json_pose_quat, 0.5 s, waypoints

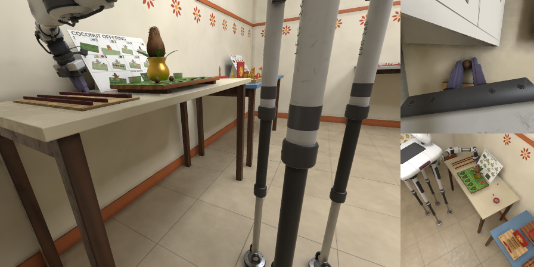R 858 -254 796, -7 -34 -94, -99 15 2, 19. Base. Camera 243 496 866, 15 -93 -33, -99 -14 -5
{"arm": {"position": [0.858, -0.254, 0.796], "rotation": [0.138, 0.645, -0.744, 0.107], "gripper": 0.019}, "base": [0.000, 0.000, 0.000]}

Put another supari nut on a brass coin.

{"arm": {"position": [0.806, -0.213, 0.857], "rotation": [0.122, 0.724, -0.668, 0.123], "gripper": 0.013}}
